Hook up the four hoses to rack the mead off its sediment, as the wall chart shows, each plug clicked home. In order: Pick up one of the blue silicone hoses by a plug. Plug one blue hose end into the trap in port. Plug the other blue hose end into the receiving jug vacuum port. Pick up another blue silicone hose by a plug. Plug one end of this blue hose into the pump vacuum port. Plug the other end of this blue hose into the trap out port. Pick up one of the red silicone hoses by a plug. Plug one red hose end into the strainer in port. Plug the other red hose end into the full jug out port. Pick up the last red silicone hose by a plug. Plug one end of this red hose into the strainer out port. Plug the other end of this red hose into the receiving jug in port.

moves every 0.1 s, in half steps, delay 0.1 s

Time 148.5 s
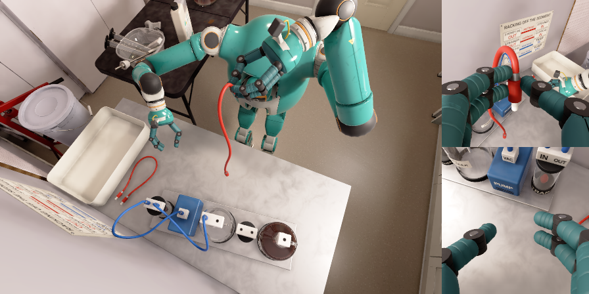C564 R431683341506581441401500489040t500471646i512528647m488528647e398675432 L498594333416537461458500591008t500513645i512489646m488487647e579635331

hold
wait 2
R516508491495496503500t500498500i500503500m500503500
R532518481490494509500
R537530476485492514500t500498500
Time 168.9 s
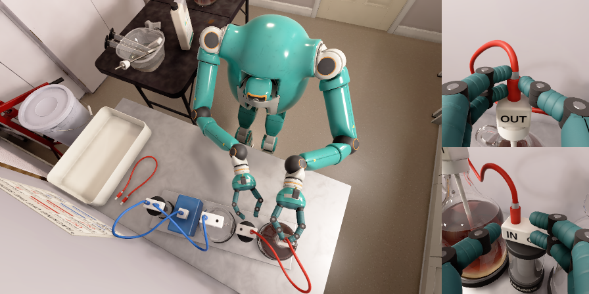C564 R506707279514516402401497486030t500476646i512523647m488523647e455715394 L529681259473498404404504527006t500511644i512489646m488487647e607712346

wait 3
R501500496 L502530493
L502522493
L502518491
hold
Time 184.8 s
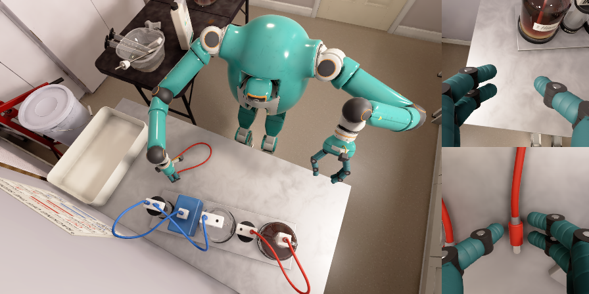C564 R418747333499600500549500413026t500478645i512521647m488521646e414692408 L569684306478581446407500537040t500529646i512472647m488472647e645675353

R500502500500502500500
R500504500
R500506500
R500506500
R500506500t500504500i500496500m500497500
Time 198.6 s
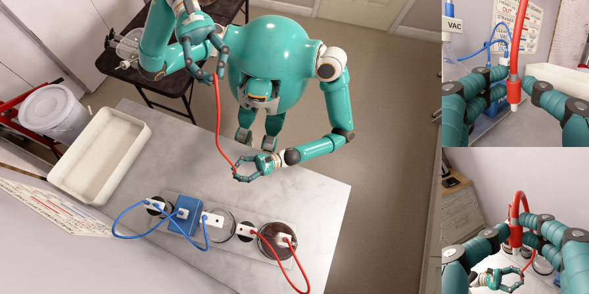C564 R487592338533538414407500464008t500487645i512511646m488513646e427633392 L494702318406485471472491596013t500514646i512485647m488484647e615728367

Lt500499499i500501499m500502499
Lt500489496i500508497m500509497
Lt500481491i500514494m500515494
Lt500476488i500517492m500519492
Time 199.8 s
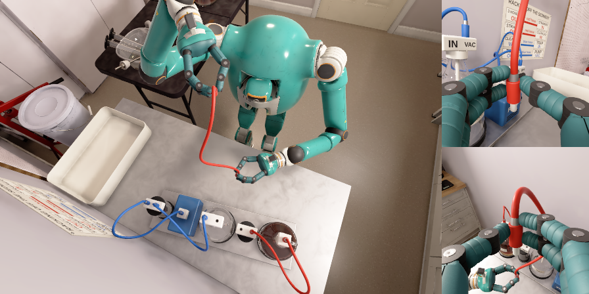C564 R486597332529536412405499468008t500487645i512511646m488513646e427637391 L498692313408485465466492594009t500512645i512487646m488485647e610732370

R495538450494514500500 L530414457501476496500
R493542444496516499500 L530412457501472496500
R495544441494516500500 L532410456501470496500
R496546439494518500500 L529412455501470496500
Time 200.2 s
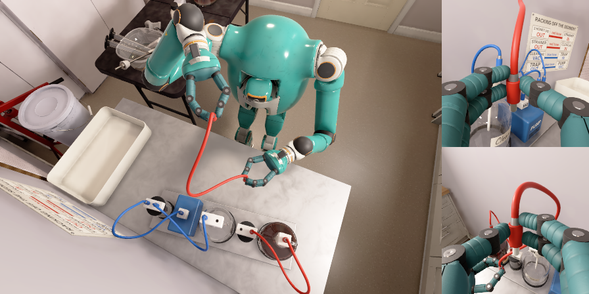C564 R484607318518532407402498480008t500487645i512511646m488513646e427645388 L505670302416489446447493584009t500512645i512487646m488485647e594732365

R494546439494520500500 L522418451500468494500
R495544441492522500500 L507436442500466494500
R495546441491522498500 L490460432502464493500
R494546439491520498500 L469488423502464493500
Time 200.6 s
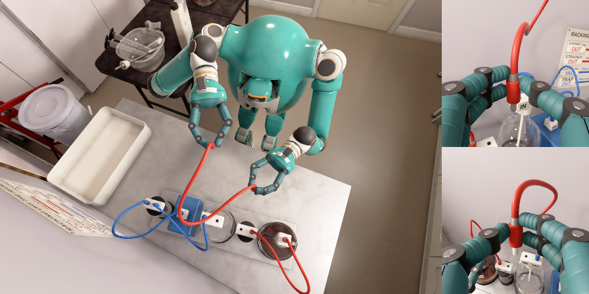C564 R483616307505528404400498494008t500487645i512511646m488513646e430650385 L508657291429493430430495571009t500512645i512487646m488485647e583726357

R494546439492520500500 L454512419502466493500
R495546441492520500500e521522486 L451540426502466491500
R497544441491520498500 L456562437502466491500
R495544441491518498500 L468584459502468491500e453516542
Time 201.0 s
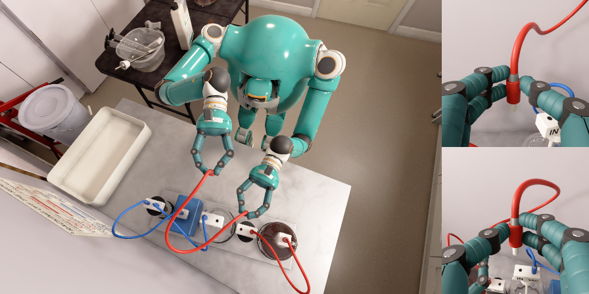C564 R482626293490521403400498509008t500487645i512511646m488513646e434656382 L499662274450498414414498550009t500512645i512487646m488485647e566721355

R495544443492514500500 L480600479502472491500e466528551
R497538449494512502500 L491604488502476493500e476532556
R496534455496512499500 L497598495503480495500e481528553
R496530462496510499500 L499586496503484495500e487522545
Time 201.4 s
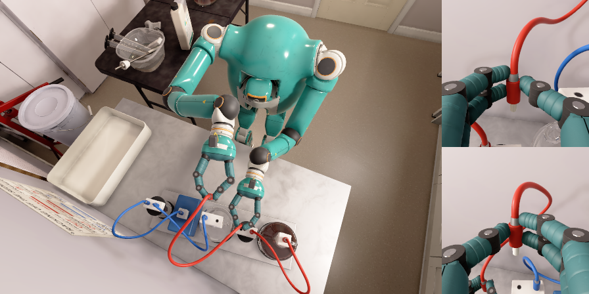C564 R480635280479516404402500522008t500487645i512511646m488513646e442662378 L496685268470503405405503530009t500512645i512487646m488485647e556727368

R496530464496506501500 L497576495501490496500
R496522470496506501500 L497560495499494498500
R498520476 L498544494
R499510488 L501524496
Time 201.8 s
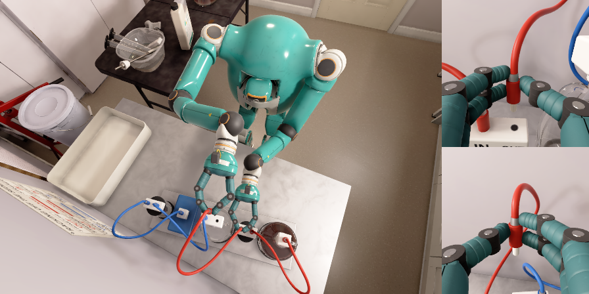C564 R480641273475514404403500526008t500487645i512511646m488513646e445664376 L495698268475504403403504525009t500512645i512487646m488485647e555730373

hold
hold
hold
L500500500
hold
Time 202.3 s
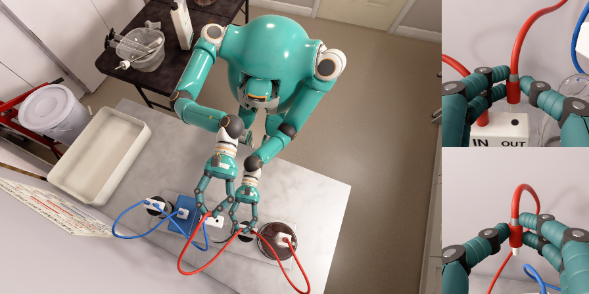C564 R479641273475514404403500526008t500487645i512511646m488513646e446665376 L495700267475504403403504525009t500512645i512487646m488485647e555730374

hold
L500506506502500499500
L499512511
L500516508501502498500
L501514504
L499510498500500500500
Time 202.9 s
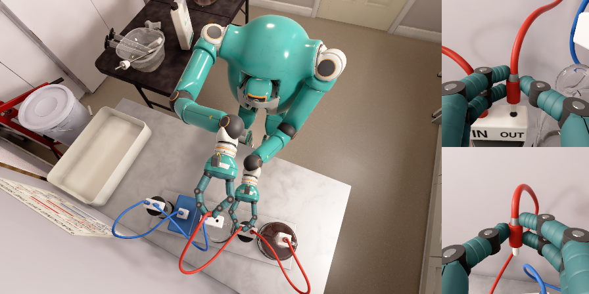C564 R479641273475514404403500526008t500487645i512511646m488513646e446665376 L495702269474505403404505526009t500512645i512487646m488485647e555731376

L497506497
L499504496
L499504496
L499504498
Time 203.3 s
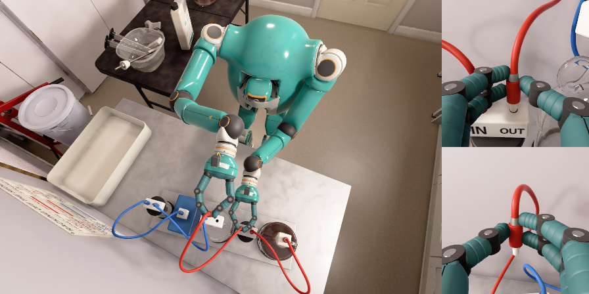C564 R479641273475514404403500526008t500487645i512511646m488513646e446665376 L495704268474505404404505526009t500512645i512487646m488485647e555731376

L500504500
L501506502
L501506502
hold
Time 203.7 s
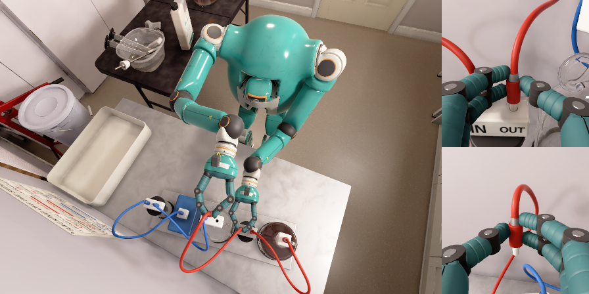C564 R479641273475514404403500526008t500487645i512511646m488513646e446665376 L495705268474505403404505526009t500512645i512487646m488485647e555731377

L502504499
hold
hold
Lt500474486i500521491m500522490
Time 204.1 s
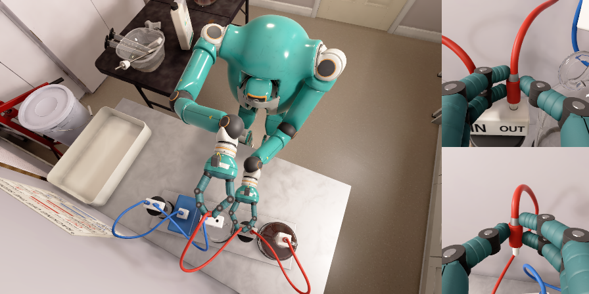C564 R479641273475514404403500526008t500487645i512511646m488513646e446665376 L495705268474505404404505526009t500512645i512487646m488486647e556732377

L500508500t500462473i500531483m500533482
L500514500t500458467i500536479m500537478
L502518499t500458466i500536478
L502522499
L502526499m500538477
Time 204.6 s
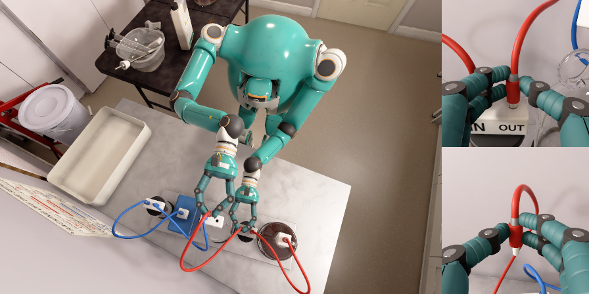C564 R480641273475514404403500526008t500487645i512511646m488513646e446665376 L495706268474504404404505526007t500511645i512488646m488486647e556732377

L502526499
L504530499
L504534499
L504538499
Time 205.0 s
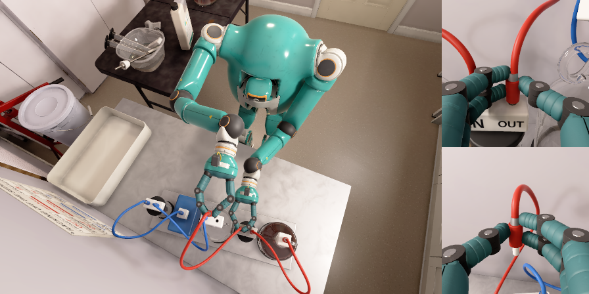C564 R480641273475514404403500526008t500487645i512511646m488513646e446665376 L495707268474502404404505526007t500511644i512487646m488485647e556732378

L503542497
L503538497
L503540497
hold
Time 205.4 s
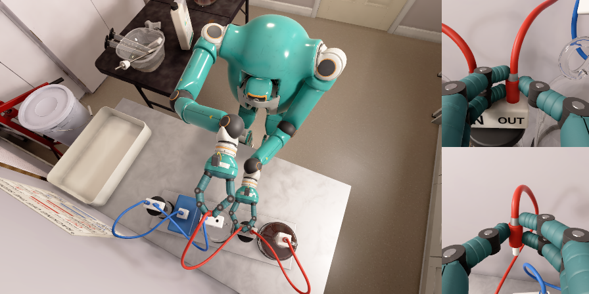C564 R480641273475514404403500526008t500487645i512511646m488513646e446665376 L495709269474501404404505527007t500510644i512487646m488485647e555732379

L503540497
hold
hold
L503530497
L501522498
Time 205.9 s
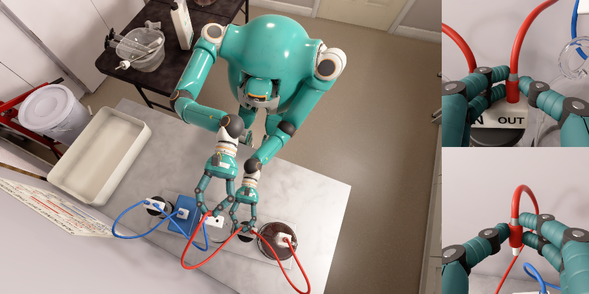C564 R480642273475514404403500526008t500487645i512511646m488513646e446665376 L495709269474501404404505526007t500510644i512487646m488485647e555732379

L501518498
L501516498
hold
hold
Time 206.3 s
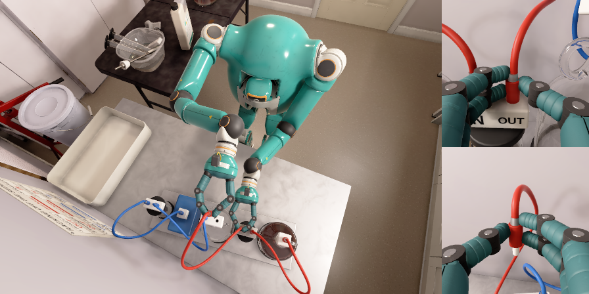C564 R480641273475514404403500526008t500487645i512511646m488513646e446665376 L495708268474503404404505526007t500510644i512487646m488485647e555732379

hold
hold
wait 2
L501510498
L501504498
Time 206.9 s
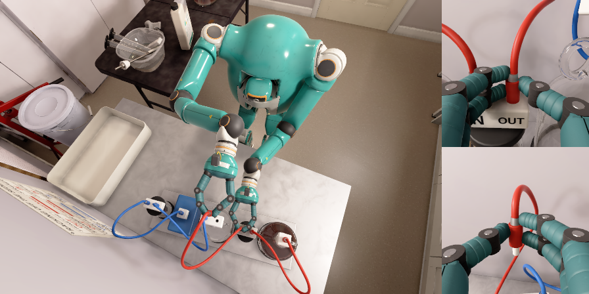C564 R480641273475514404403500526008t500487645i512511646m488513646e446665376 L495708268474503404404505526007t500510644i512487646m488485647e555732379

L501502498
L501500498
hold
hold
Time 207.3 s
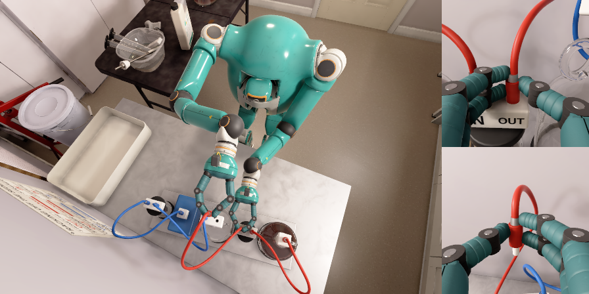C564 R479641273475514404403500526008t500487645i512511646m488513646e446665376 L495708268474505404404505526007t500511644i512487646m488486647e555732378

hold
R500526506499498498500 L501502498t500462471i500532481m500534480
R500550516501494496500e473536515 Lt500478487i500518491m500520490
R509566525502492499500e472542518 Lt500501499i500500499m500502498
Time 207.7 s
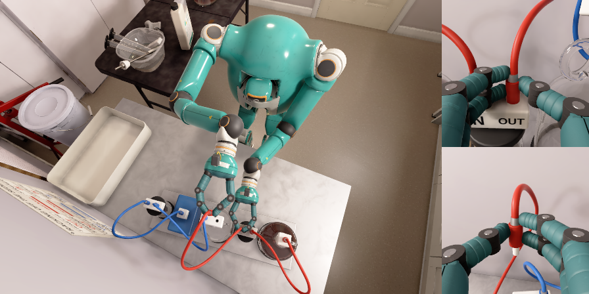C564 R480644274476514404403501524008t500487645i512511646m488513646e445666376 L495708268474505404404505526007t500511644i512487646m488486647e555732378

R518572528502494506500 L499502498t500510501i500493501m500495500
R520582521496500509500e504576514 Lt500510501i500492501m500494500
R513584511489506511500e523598515 L498502501t500510501i500492501
R494572493488508507500e527594517 L504500514502504499500t500504500i500497500m500495500
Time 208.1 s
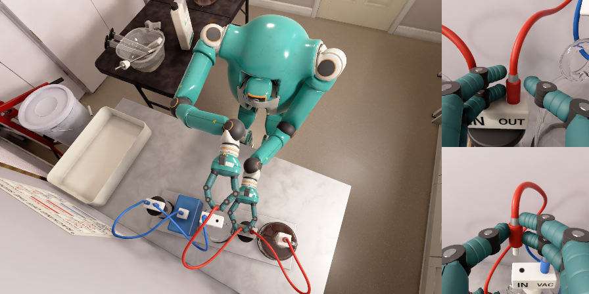C564 R483663280477509403403496523008t500487645i512511646m488513646e443684381 L495708268474505403404505526022t500521645i512480647m488482646e555732378

R477554477490506501500e525572516 L507498527500508500500t500501500
R480540470e519540509 L513498540500512500500t500498500i500501500m500499500
R488528470 L515498548500516500500i500501500m500501500
R495514481 L512496546500516500500e555522510
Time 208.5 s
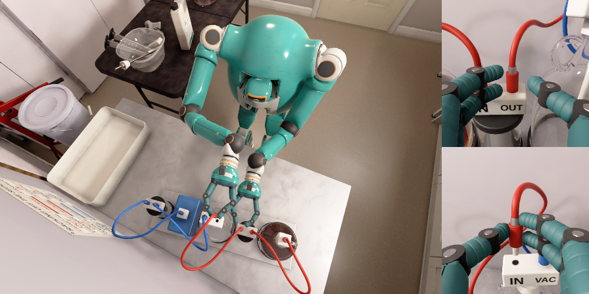C564 R480671275474505403403497525008t500487645i512511646m488513646e447694383 L497707275468505405406505533025t500521645i512480647m488479646e560735381

L511500541500514500500
L506498523500508500500m500501500
hold
hold
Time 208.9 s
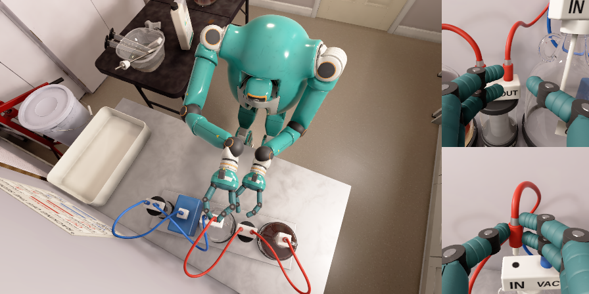C564 R479672273475504403403497525008t500487645i512511646m488513646e448694383 L499707282460505408408505540023t500520645i512480647m488480646e569739383

L500502500
hold
hold
hold
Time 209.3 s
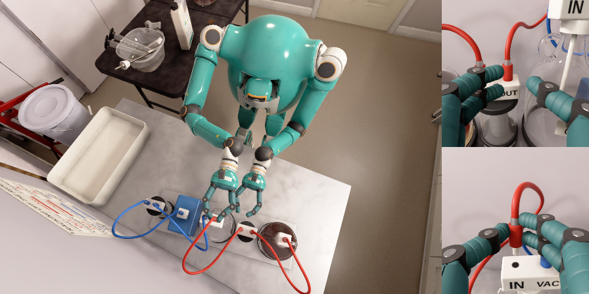C564 R479672273475505403403497525008t500487645i512511646m488513646e448694383 L498707282460505408408505540023t500520645i512480647m488480646e569739383

hold
hold
hold
R502510499
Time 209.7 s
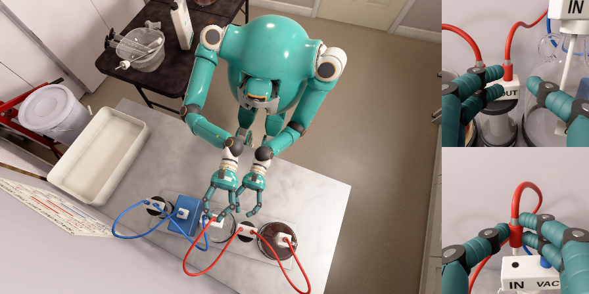C564 R479672273475505403403497525008t500487645i512511646m488513646e448694383 L498707282460505408408505540023t500520645i512480647m488480646e569739383

R502518501501500502500e510520506
R502522501e512526507
R500518500e512522507
R499514498
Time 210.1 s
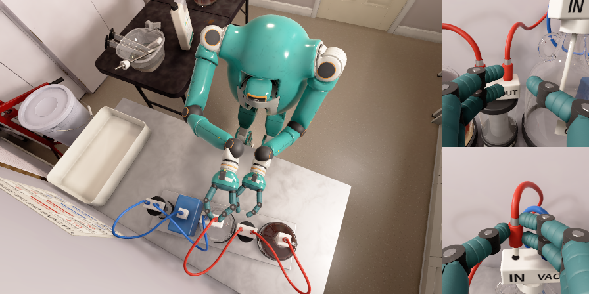C564 R480676273475505403403496525008t500487645i512511646m488513646e450698384 L498707282460505408408505540023t500520645i512480647m488480646e569739383

R499508496
R499508496
R499506496
R499504498
